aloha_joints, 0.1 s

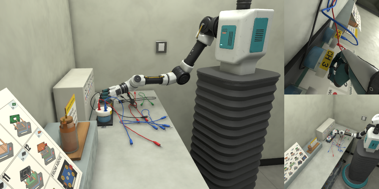R joints 12 21 81 57 -18 -117, 620 -385 94, 84 -49 -25, 51 86 2, 0, tips 16 36 106, 18 56 109, 7 45 63, -11 44 56, -23 42 51. Torso joints 452. Base. Camera 897 735 512, -42 -85 -33, -89 45 0
[0.217, 0.375, 1.411, 1.002, -0.317, -2.048, 0.00, 0.016, 0.036, 0.106, 0.018, 0.056, 0.109, 0.007, 0.045, 0.063, -0.011, 0.044, 0.056, -0.023, 0.042, 0.051, 0.452, 0.000, 0.000, 0.000]

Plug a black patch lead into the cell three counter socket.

[0.215, 0.379, 1.385, 1.057, -0.312, -2.102, 0.00, 0.021, 0.060, 0.090, 0.025, 0.031, 0.089, 0.007, 0.045, 0.063, -0.011, 0.044, 0.056, -0.022, 0.042, 0.051, 0.452, 0.000, 0.000, 0.000]
